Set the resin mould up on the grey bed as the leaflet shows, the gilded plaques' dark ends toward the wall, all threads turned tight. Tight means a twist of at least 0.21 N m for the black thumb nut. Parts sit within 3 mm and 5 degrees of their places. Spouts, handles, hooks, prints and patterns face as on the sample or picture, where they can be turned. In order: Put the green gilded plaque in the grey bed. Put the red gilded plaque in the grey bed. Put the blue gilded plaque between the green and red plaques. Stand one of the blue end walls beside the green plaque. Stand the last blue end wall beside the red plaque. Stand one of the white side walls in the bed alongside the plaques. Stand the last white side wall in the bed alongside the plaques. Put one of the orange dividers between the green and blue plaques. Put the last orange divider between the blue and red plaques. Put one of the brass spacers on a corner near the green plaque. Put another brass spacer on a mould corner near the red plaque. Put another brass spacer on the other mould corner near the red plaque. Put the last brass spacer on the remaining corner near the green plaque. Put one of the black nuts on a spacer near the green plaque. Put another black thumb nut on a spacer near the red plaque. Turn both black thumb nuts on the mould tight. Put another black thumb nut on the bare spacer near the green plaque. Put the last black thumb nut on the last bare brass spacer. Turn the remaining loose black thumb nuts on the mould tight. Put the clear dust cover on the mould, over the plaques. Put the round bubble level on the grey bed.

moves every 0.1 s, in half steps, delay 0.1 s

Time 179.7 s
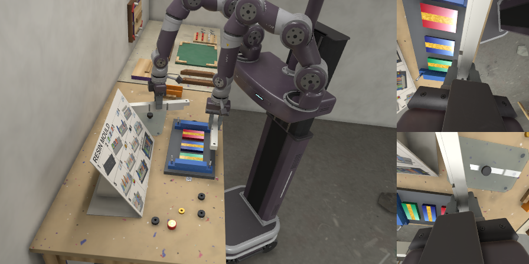C538 R479699542500600499473501596025e506576550 L542695506500600499600500492025e553569503

hold
hold
hold
hold
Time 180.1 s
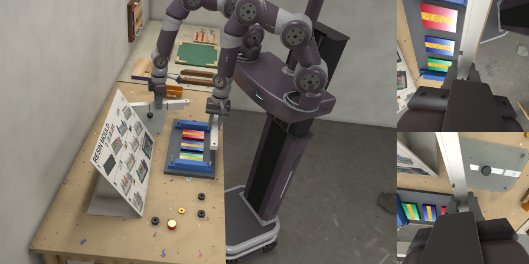C538 R479699542500600499473501596025e506576550 L543695506500600499600500492025e553569503

hold
R514492501500498500500 L498500491
R528486504500492500500 L494504482
R551478503500484500500 L485512464
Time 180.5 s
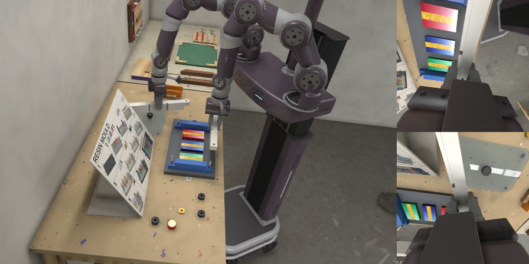C538 R480699542500600499473501596025e506576550 L542695506500600499600500492025e553569503

R567472500500478500500 L474518449
R572476487500468500500 L469518442
R568482468502458500500 L469516446500498500500
R553496444502446498500 L474512460
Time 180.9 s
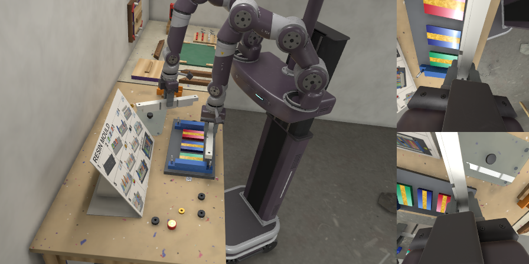C538 R492694542499600499456501590025e512569549 L537699496500600499600500492025e547573495

R535508424500436498500 L485506474
R522520409500432500500 L492500488
R513528403500428500500
R508532408500428500500
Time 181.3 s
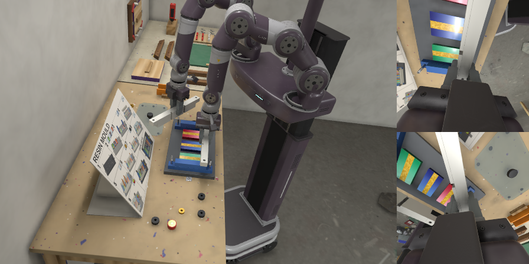C538 R500696527500600500421500561025e517570536 L533702490500600499600500493025e544576490

R505534417498432500500 L504498499
R504534442498444500500
R501532467498458502500
R501528486498476502500
